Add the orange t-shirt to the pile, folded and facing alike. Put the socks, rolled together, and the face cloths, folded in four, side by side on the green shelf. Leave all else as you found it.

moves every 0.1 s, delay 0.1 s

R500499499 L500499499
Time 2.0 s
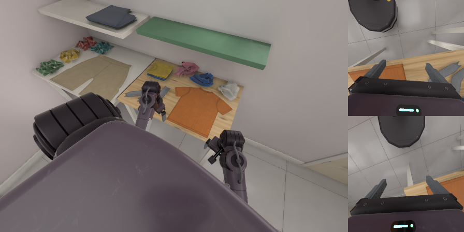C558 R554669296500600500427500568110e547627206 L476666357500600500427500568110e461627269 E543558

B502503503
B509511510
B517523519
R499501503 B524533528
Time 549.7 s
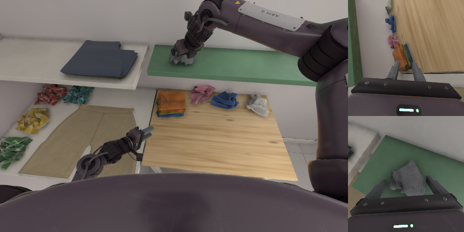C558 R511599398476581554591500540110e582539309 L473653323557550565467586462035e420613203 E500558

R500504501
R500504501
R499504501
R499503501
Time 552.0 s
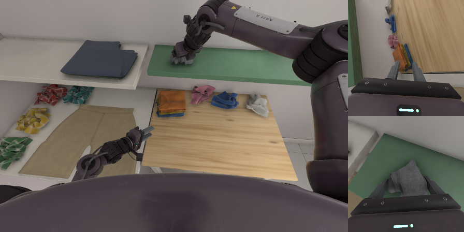C558 R511602400476581554591500541098e580541310 L473653323557550565467586462035e420613203 E500558

R500499498500500500494
hold
R500499499500500500494
hold
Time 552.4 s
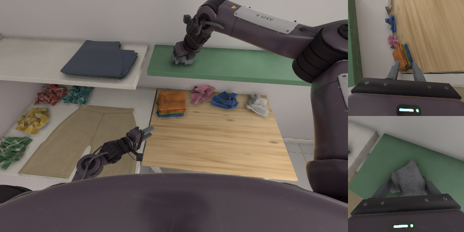C558 R511602400476581554591500541086e580540310 L473653323557550565467586462035e420613203 E500558

hold
R501500498500500500495
hold
hold
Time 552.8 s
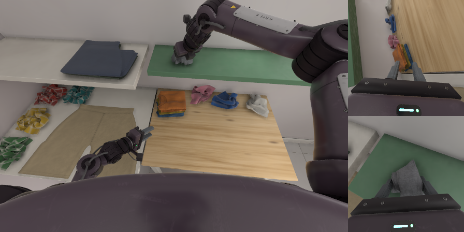C558 R511602400476581553591500541075e580540310 L473653323557550565467586462035e420613203 E500558

R501499499500500500494
hold
hold
hold
hold
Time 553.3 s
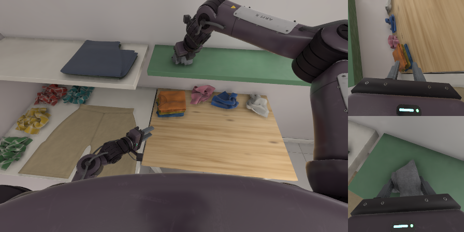C558 R511602400476581553591500541069e580541310 L473653323557550565467586462035e420613203 E500558

hold
R501499499500500501497
R501499498502500501500
R501499498503500501495
R501499498505500502500
R501499498506500502497
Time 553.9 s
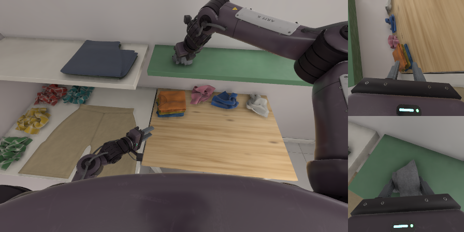C558 R511602400475580555591500541064e581541309 L473653323557550565467586462035e420613203 E500558

R502499498506500503500
R502498498507500503500
R502498497508500503500
R502498496508500504497
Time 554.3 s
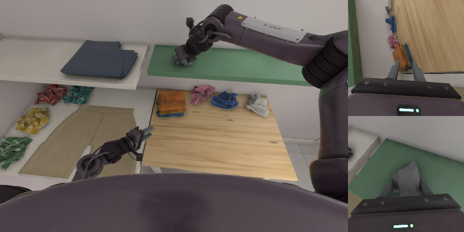C558 R511602399472573562591500541061e587543307 L473653323557550565467586462035e420613203 E500558

R501499496507500504500
R501499496507500503497
R501498496507500503500
R502498495507500503500
